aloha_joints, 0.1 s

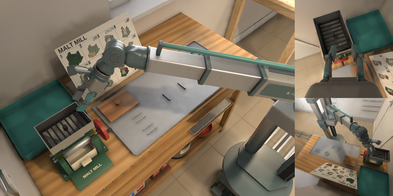R joints 43 102 164 164 19 -64 152, 764 -564 285, 65 -19 -74, -29 -96 0, 44. Torso joints 616. Base. Camera 909 -20 970, -39 -46 -79, -76 65 -1
[0.743, 1.785, 0.164, 0.164, 0.339, -1.118, 2.646, 0.45, 0.616, 0.000, 0.000, 0.000]

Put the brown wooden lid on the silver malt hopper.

[0.814, 1.735, 0.144, 0.144, 0.368, -1.071, 2.595, 0.45, 0.615, 0.000, 0.000, 0.000]
